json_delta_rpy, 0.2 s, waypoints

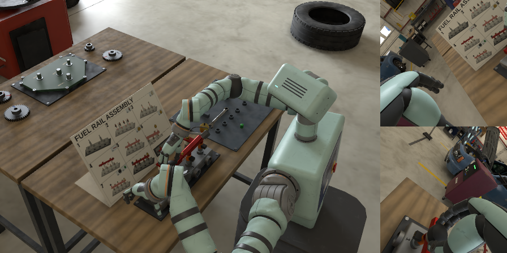R 423 178 186, -1 0 -100, 34 94 0, 23, tips 13 21 104, 20 57 105, 5 57 105. L 359 425 273, 0 0 -100, -100 0 0, 81, tips 13 10 103, 18 -89 104, 3 -89 105. Base. Camera -67 970 1170, 35 -67 -66, -87 -49 3

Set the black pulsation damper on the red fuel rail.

{"right": {"position": {"x": 19.7, "y": 31.4, "z": 2.3}, "rotation": {"roll": 0.9, "pitch": 0.1, "yaw": -0.5}, "grip": 0.10, "thumb": {"thumb_x": 1.0, "thumb_y": 12.3, "thumb_z": -2.9}, "index": {"index_x": -1.0, "index_y": -7.2, "index_z": -1.7}, "middle": {"middle_x": -0.2, "middle_y": -6.4, "middle_z": -2.1}}, "left": {"position": {"x": -0.1, "y": -0.3, "z": 0.1}, "rotation": {"roll": -0.1, "pitch": 0.0, "yaw": 0.0}}, "base": {"forward": -0.1, "left": -0.1, "turn_left": 0.0}}
